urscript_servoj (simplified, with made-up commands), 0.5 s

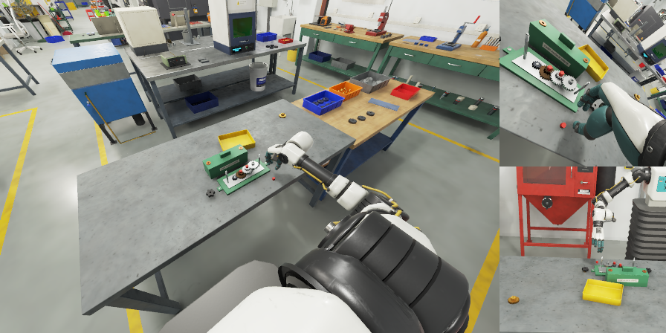R joints -2 51 101 45 -58 10, 448 -470 107, 0 -1 -100, 100 0 0, 29, tips 15 24 124, 24 69 126, 7 68 126, -10 40 66, -22 39 60. Torso joints 457. Base. Head -36 47. Camera 53 -53 709, 55 -39 -74, -58 -81 0
servoj([-0.0394, 0.8963, 1.7600, 0.7840, -1.0122, 0.1713])
rq_move(177)
set_thumb([0.015, 0.024, 0.124])
set_index([0.024, 0.069, 0.126])
set_middle([0.007, 0.068, 0.126])
set_ring([-0.010, 0.040, 0.066])
set_little([-0.022, 0.039, 0.060])
set_torso([0.457])
set_base([0.000, 0.000, 0.0000])
set_head([-0.6198, 0.8260])

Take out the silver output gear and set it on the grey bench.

servoj([0.3485, 0.5317, 1.4966, 0.5404, -1.2076, -0.0424])
set_base([0.000, 0.000, 0.0004])
